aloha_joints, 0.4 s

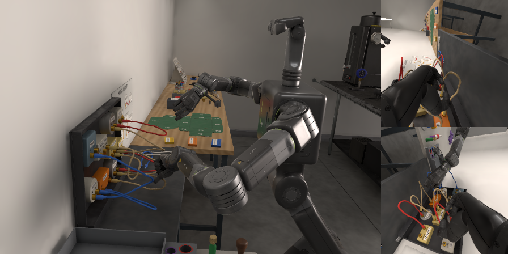R joints 75 72 -65 135 74 -46 -37, 416 -169 1115, 73 0 -69, 0 100 1, 13, tips 17 27 106, 17 67 107, 6 44 74, -10 40 66, -21 39 59. L joints 60 43 -83 113 43 -32 -32, 468 32 928, 70 -12 -71, 14 99 -3, 10, tips 17 -29 106, 18 -64 108, 6 -43 74, -10 -40 66, -21 -39 60. Torso joints 348. Base. Camera 307 1227 1513, 3 -96 -29, -100 -4 4
[1.056, 0.753, -1.445, 1.965, 0.758, -0.551, -0.557, 0.11, 0.017, -0.029, 0.106, 0.018, -0.064, 0.108, 0.006, -0.043, 0.074, -0.010, -0.040, 0.066, -0.021, -0.039, 0.060, 1.309, 1.255, -1.143, 2.360, 1.296, -0.804, -0.650, 0.14, 0.017, 0.027, 0.106, 0.017, 0.067, 0.107, 0.006, 0.044, 0.074, -0.010, 0.040, 0.066, -0.021, 0.039, 0.059, 0.348, 0.000, 0.000, 0.000]

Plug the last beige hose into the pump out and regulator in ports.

[1.194, 0.542, -1.596, 1.685, 1.045, -0.387, -0.762, 0.11, 0.017, -0.028, 0.107, 0.017, -0.065, 0.108, 0.006, -0.043, 0.074, -0.010, -0.041, 0.066, -0.021, -0.039, 0.059, 1.308, 1.255, -1.143, 2.361, 1.295, -0.803, -0.650, 0.14, 0.017, 0.027, 0.106, 0.017, 0.067, 0.108, 0.006, 0.044, 0.074, -0.010, 0.041, 0.066, -0.021, 0.039, 0.059, 0.348, 0.000, 0.000, 0.000]
